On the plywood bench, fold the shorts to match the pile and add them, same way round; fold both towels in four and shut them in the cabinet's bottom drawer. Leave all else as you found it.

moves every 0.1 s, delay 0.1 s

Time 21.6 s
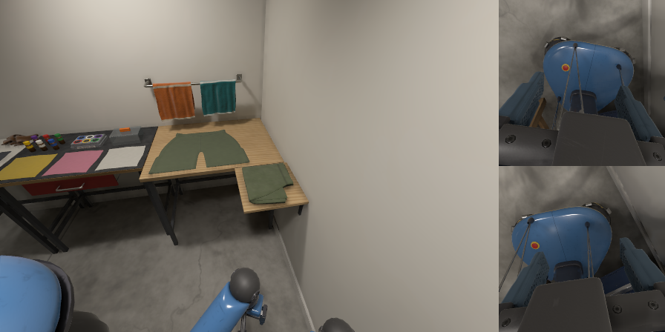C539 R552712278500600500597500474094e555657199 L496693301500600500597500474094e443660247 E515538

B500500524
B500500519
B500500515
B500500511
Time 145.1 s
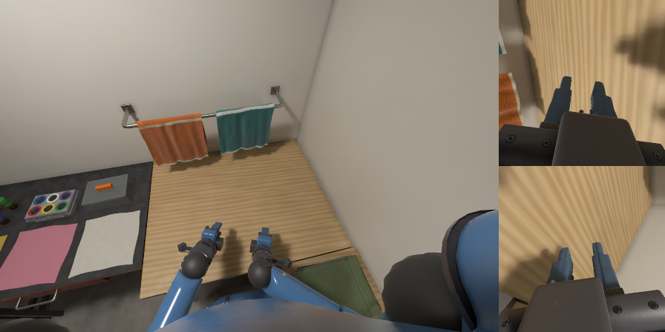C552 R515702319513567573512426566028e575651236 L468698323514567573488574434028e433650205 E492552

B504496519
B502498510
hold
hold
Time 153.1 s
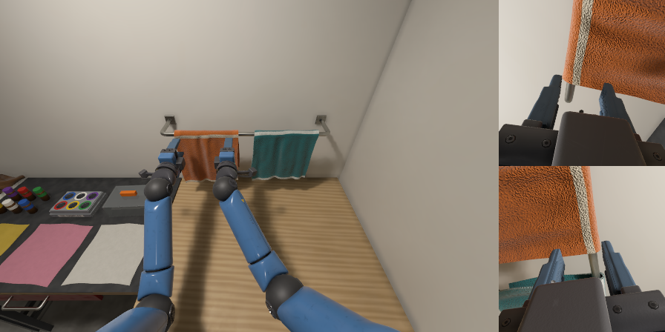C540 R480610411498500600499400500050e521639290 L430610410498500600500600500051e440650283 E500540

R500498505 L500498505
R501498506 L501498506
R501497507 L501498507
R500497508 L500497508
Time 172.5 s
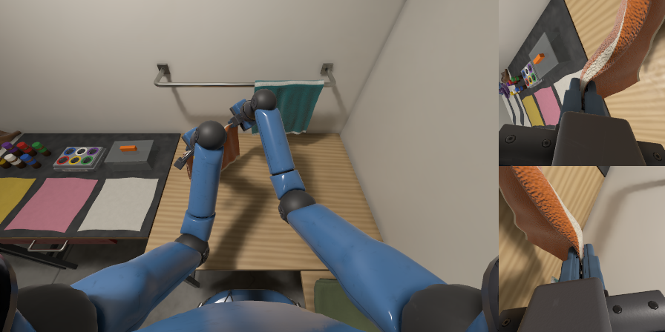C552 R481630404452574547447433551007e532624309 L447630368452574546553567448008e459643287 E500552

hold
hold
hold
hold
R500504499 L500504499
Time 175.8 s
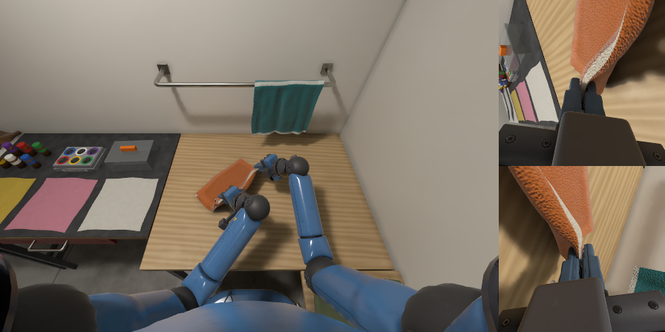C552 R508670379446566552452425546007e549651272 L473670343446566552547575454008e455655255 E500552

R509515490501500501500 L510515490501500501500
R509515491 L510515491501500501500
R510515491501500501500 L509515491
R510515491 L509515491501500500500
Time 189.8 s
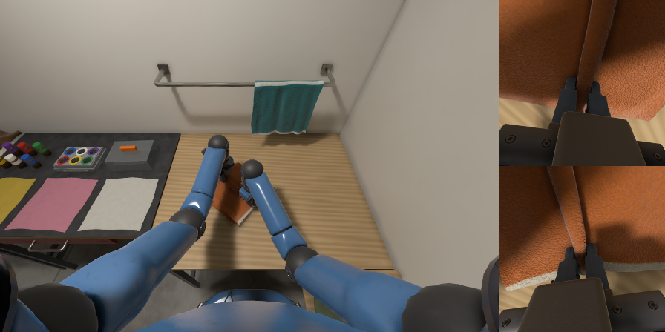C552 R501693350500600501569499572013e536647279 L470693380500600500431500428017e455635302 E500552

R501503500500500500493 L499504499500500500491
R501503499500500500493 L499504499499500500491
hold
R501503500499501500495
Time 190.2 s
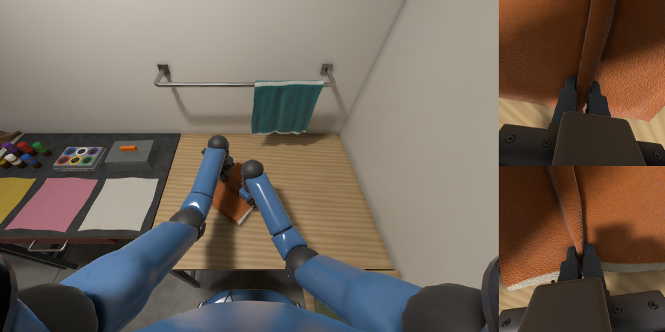C552 R501693350500600501569500572010e536647279 L470693380501600501431501428017e455635302 E500552

R501503500499501500495
R501503499499500500495 L499504499499500501492
L499505499499500501493
L499505499500500500493
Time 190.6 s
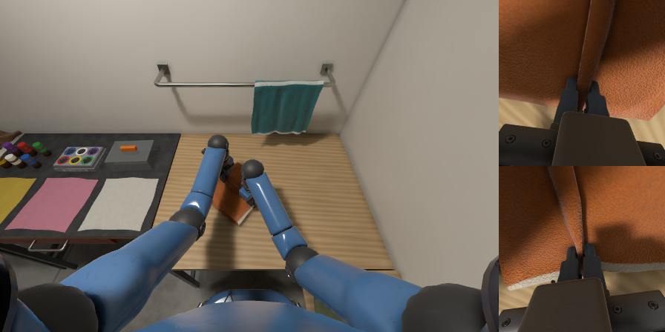C552 R501693350499600500569500572010e536647279 L470693380500600500431500428015e455634302 E500552

hold
hold
L499505499499500501500
hold
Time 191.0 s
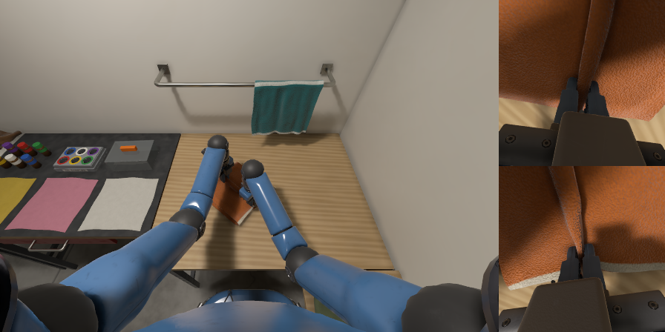C552 R501693350499600500569500572009e536647279 L470693380501600501431501428014e455635301 E500552

hold
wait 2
R501501500501500498500 L499502499500500499500
R501497500502500497500 L499499499501499498500
R502493501503500497500 L499495499503499497500
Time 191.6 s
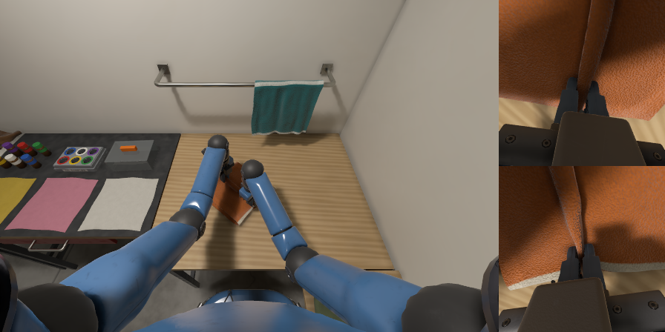C552 R501693350500600501569499572009e536647278 L470692380501600501430501428014e455635301 E500552

R502488501504499496500 L499490500505499497500
R502485501505499495500 L499486500506499496500
R502484501506499494500 L499483501506499494500
R502484502506499493500 L499483501506498494500
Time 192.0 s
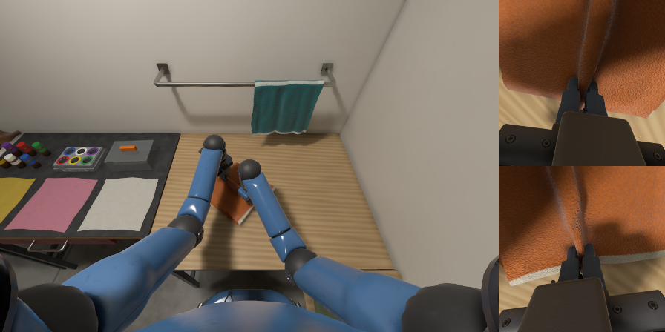C552 R502688350506600507568491573008e535648277 L470688380506600508432510428011e454638297 E500552

R502484502506498493500 L499484501506498494490
R502485503507498494500 L500485502507498494500
R502485503507498494500 L500484502507498494500
R503485503507497494500 L501484502508497494495
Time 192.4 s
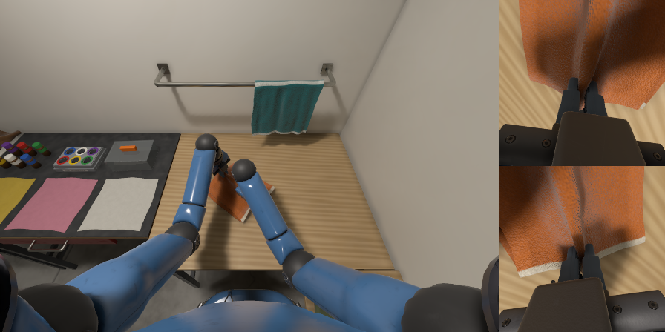C552 R503681351515597517565477573008e533648275 L470682380515597517435523427010e451641293 E500552

R503485504508497494500 L501485503508497494495
R504486505508497493500 L501484503508497494495
R505486506508497493500 L500485503508496494500
R505486506508497494500 L501486503508497494500
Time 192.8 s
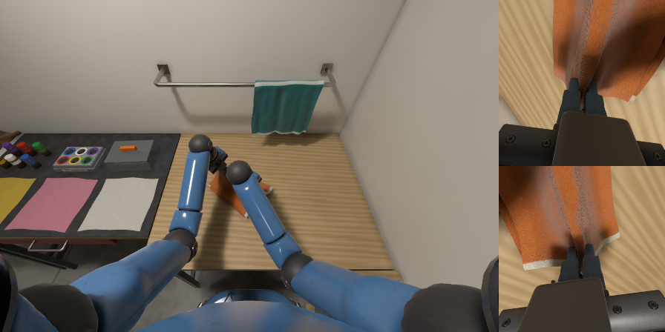C552 R504675353523593529559463572008e532648274 L471675381523593529441537428010e450644289 E500552

R505486507507497494500 L501486503508497494500
R506486507507497494500 L502485504508497494500
R506486507508497494500 L502486503508497494500
R506488507508497494500 L501487503507497494500
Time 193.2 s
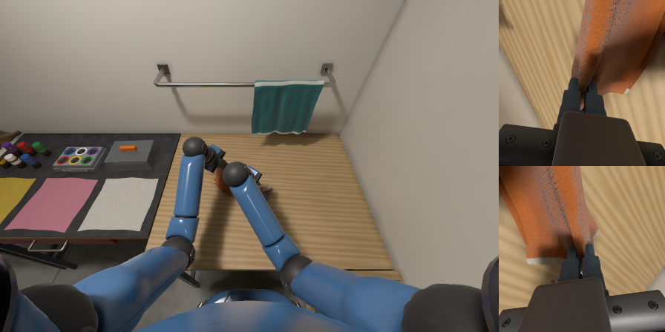C552 R506668356529587540552450570008e532648273 L472668383529587540448550431010e448646285 E500552

R505489507507498494500 L501489503507497495500
R504492505505498496500 L501492502505498496500
R503495503503498497500 L500495502503499497500
R502497502 L500498502502499499500
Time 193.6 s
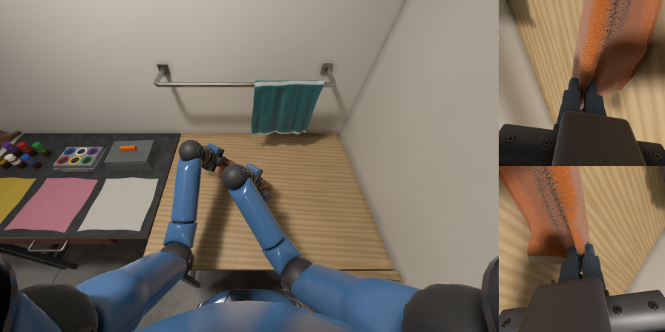C552 R508664359533580550545440566008e532649271 L472664384534580549455560434010e448648281 E500552

L500499501
hold
hold
hold
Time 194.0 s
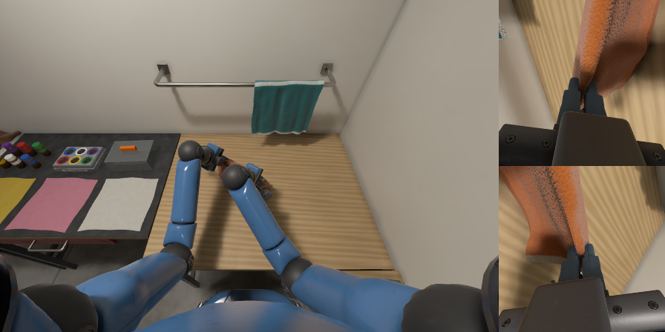C552 R509663360534579551544439566008e532649271 L473663384534579551456561434010e447648281 E500552

hold
hold
hold
hold
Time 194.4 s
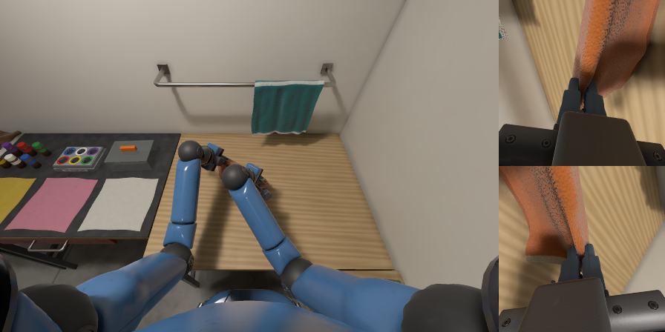C552 R509663360534579551544439566008e532649271 L473663384534579551456561434010e447648281 E500552

hold
hold
hold
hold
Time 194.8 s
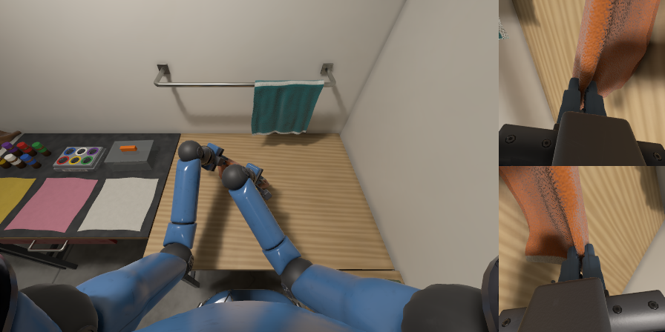C552 R509663360534579551544439566008e532649271 L473663384534579551456561434010e447648281 E500552

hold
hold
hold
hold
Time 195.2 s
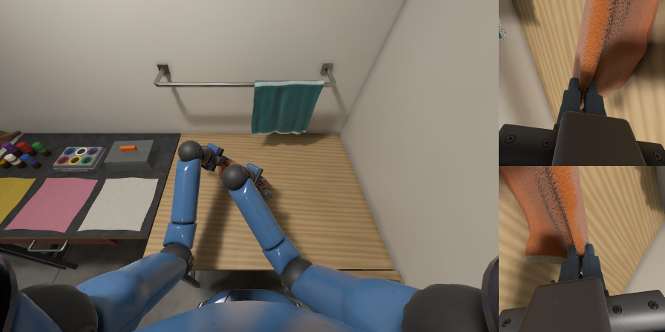C552 R509663360534579551544439566008e532649271 L473663384534579551456561434010e447648281 E500552

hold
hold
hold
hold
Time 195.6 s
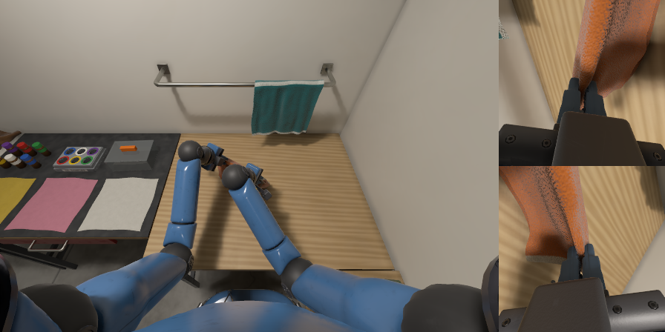C552 R509663360534579551544439566008e532649271 L473663384534579551456561434010e447648281 E500552

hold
R500501500499500501500 L499500500499500501500
R501502500498500502500 L500501500498500502500
R501502500496500502500 L501502501496500503500
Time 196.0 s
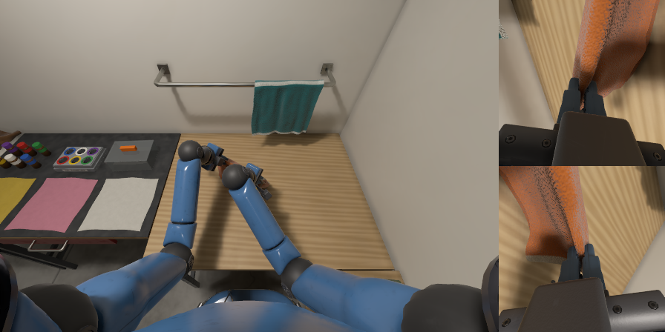C552 R509663360533579551544439566008e532649271 L473663384534580550456561434010e448648281 E500552

R501502501494500503500 L500503502494500504500
R501503501493500504500 L500503501493500504500
R502504501492500505500 L501503501493500505500
R502504500491500506500 L501503501492500506500
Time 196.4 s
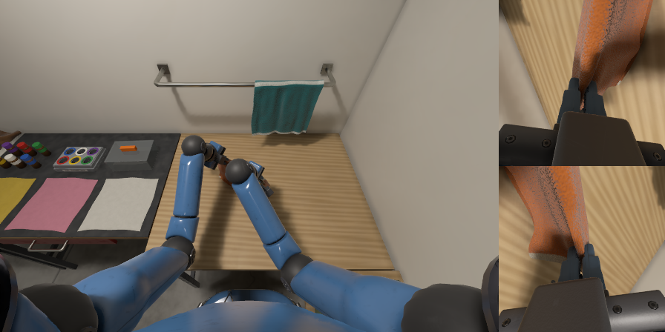C552 R509664360530585544547447570008e532648274 L473664385530585544453553430010e449646286 E500552

R502503500492500506500 L501503501492500506500
R501503500492500505500 L500503501492500506500
R501503501491500505500 L500503501492499505500
R501503501492500505500 L500502501492499505500
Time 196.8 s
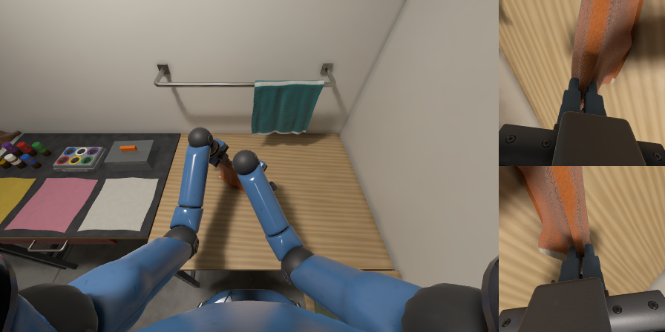C552 R510666361522591534551459576008e532646278 L473666385522592533448540424010e451642292 E500552

R501503500493501505500 L500502501493500505500
R501502499494501503500 L500501501495500504500
R501501500496500502500 L500501500496500503512
R501502499497500502500 L500502500494500504500
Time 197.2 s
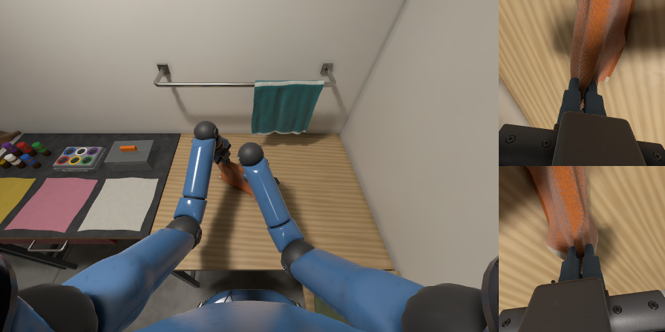C552 R510667361517595525553470579008e533645282 L474667386516596524447529421009e453638297 E500552

R501503499497500502500 L500504500492500506520
R500504499 L500506500494500505500
R500504499 L499508500497500502500
R500503499 L499510499498500501500
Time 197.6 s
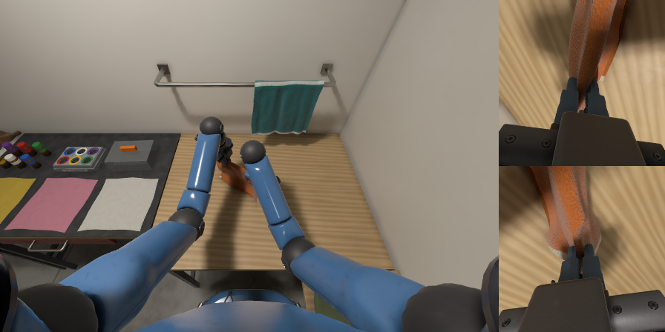C552 R510668361515597522554474580008e533644283 L474669386510598516445519418021e455634301 E500552

R500503499 L500511499498500502500
L500510499498500502500
R500502500 L500510499498500501500
L501509500
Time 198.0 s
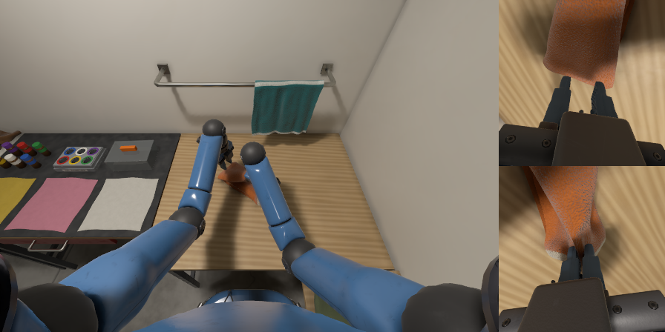C552 R510670361515597522554474580008e534645283 L474674386508599512445515418029e455634302 E500552

R500501500 L501507500
hold
hold
hold
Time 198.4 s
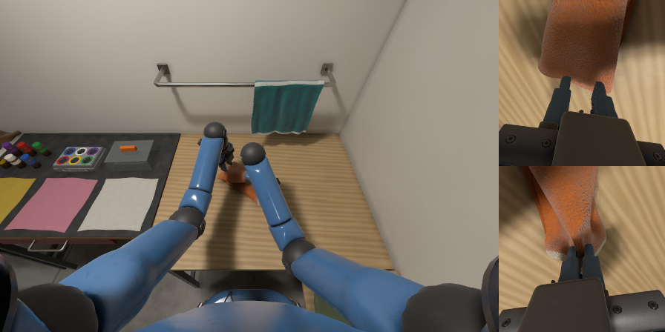C552 R510670361515597522554474580008e534645282 L474677386508599511445514418029e455634302 E500552

L500500500
hold
R500500501 B499500501
R500500503 B498501501
R501499504 B496501500
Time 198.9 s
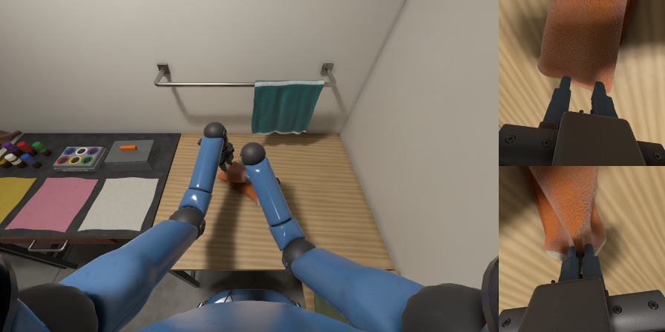C552 R510670362514597521554474580008e534645282 L474677386508599511445514418029e455634302 E500552

R502499505 B493501499
R502499507 B491502500
R502499508 B490503500
R502499510 B489503500
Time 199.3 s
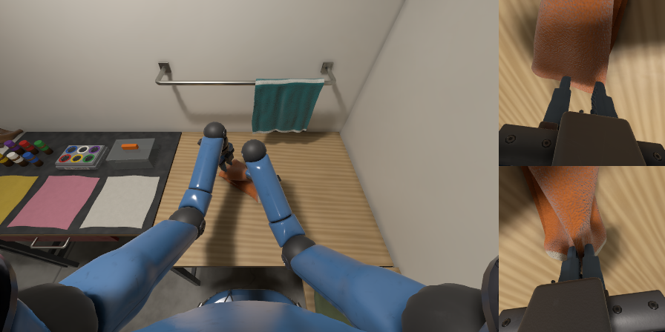C552 R511670365514597521554474580008e533644285 L474677386508599511445514418029e455634302 E500552

R503499512 B488503500
R504500513 B487503500
R504499514 B487503500
R503499514 B486504500
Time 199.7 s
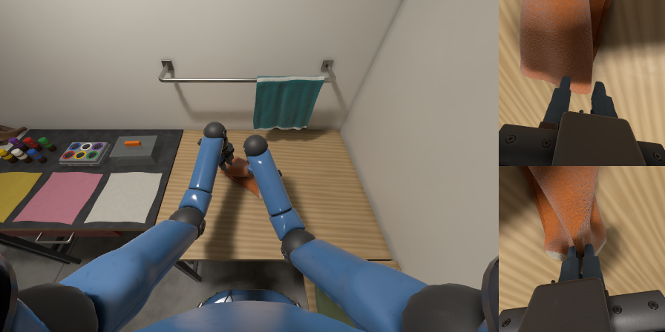C552 R513670370515597521554474580008e534641289 L474677386508599512445514418029e456634302 E500552

R503499515 B485504500
R504499515 B484504500
R504499514 B485504500
R503499514 B485504500
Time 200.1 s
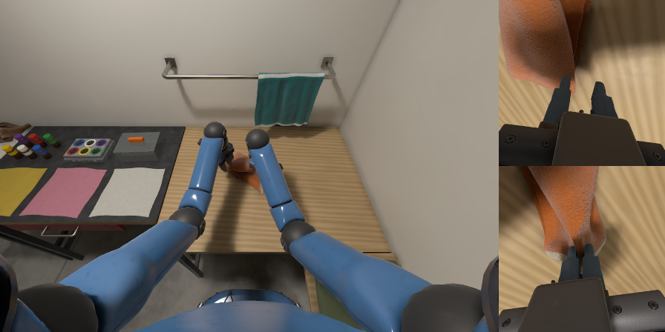C552 R514670377515597521554474580008e533638294 L474677386508599512445514418029e456634303 E500552

R503500514 B486503500
R504500513 B487503500
R504500512 B488503500
R503499512 B488503500
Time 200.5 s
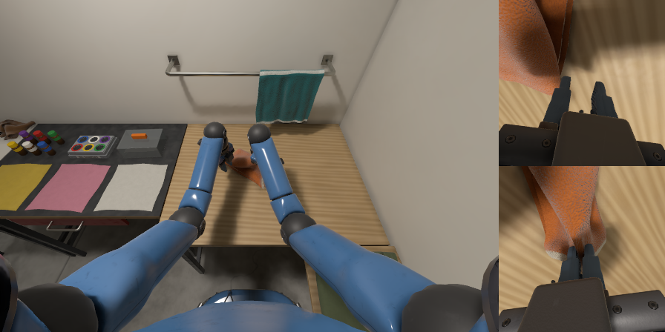C552 R516670384515597521554474580008e533635299 L474677386508599512445514418029e456634303 E500552

R502499510 B489503500
R502499508 B491503500
R502500506 B493502500
R501500506 B495501500
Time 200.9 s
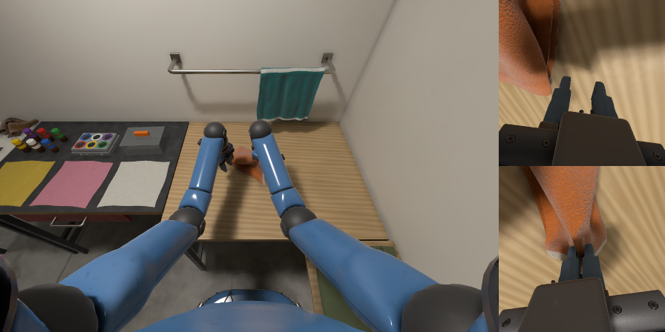C552 R517670388515597522554474580008e533632302 L474677386508599512445514418029e456634303 E500552

R501500504 B497501500
R501500502
hold
hold
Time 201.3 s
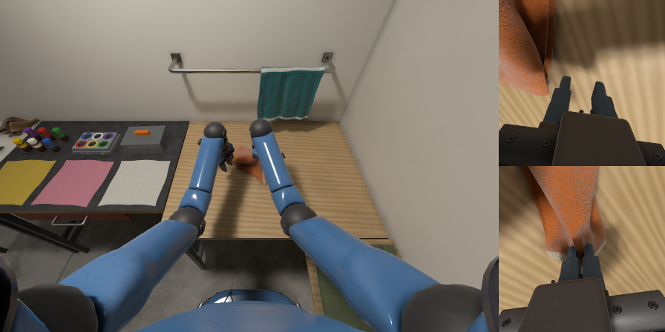C552 R517670389514597522554474580008e533631302 L474677386508599512445514418029e455634302 E500552

hold
hold
R500499499 L496498498501498500500
R499498498500501501500 L492496496501495500504
R498497497500501502500 L486495494501492500500
